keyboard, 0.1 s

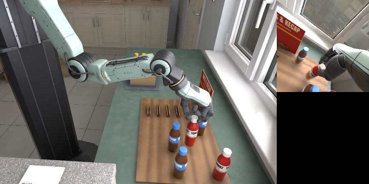R 220 499 581, 6 100 -2, 98 -6 -17, 17, tips 19 37 148, 31 72 150, 8 73 150, -13 51 68. Base. Camera 1467, 1 55 83, 100 -1 0

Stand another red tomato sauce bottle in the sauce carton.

> a4 r3 w23 q2 x15
